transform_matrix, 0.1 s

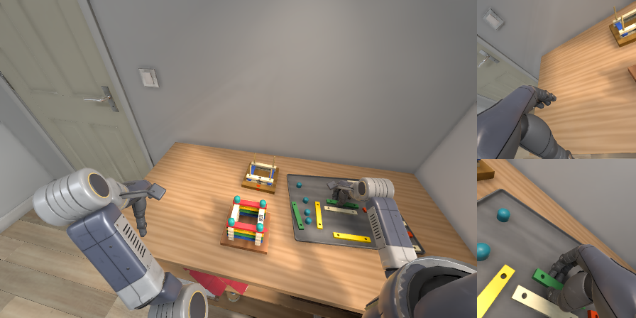R 466 -528 18, 0 0 -100, 89 -46 0, 13, tips 16 33 124, 24 61 125, 7 61 125, -10 40 61, -21 40 55. L 456 143 203, 0 0 -100, -99 12 0, 96, tips 15 12 123, 21 -106 124, 4 -106 125, -13 -107 122, -28 -104 102. Base. Camera 115 -22 627, 75 -19 -64, -24 -97 0
right matrix: 0.462 0.887 0.001 0.466 0.887 -0.462 -0.002 -0.528 -0.002 0.002 -1.000 0.018; gripper: 0.013; thumb: 0.016 0.033 0.124; index: 0.024 0.061 0.125; middle: 0.007 0.061 0.125; ring: -0.010 0.040 0.061; little: -0.021 0.040 0.055
left matrix: -0.118 -0.993 0.000 0.456 -0.993 0.118 0.003 0.143 -0.003 0.001 -1.000 0.203; gripper: 0.096; thumb: 0.015 0.012 0.123; index: 0.021 -0.106 0.124; middle: 0.004 -0.106 0.125; ring: -0.013 -0.107 0.122; little: -0.028 -0.104 0.102
base: 0.000 0.000 0.000

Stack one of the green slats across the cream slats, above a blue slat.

right matrix: 0.462 0.887 0.000 0.466 0.887 -0.462 -0.003 -0.528 -0.002 0.002 -1.000 0.018; gripper: 0.000; thumb: 0.017 0.051 0.117; index: 0.022 0.051 0.122; middle: 0.006 0.053 0.121; ring: -0.010 0.040 0.058; little: -0.021 0.040 0.053
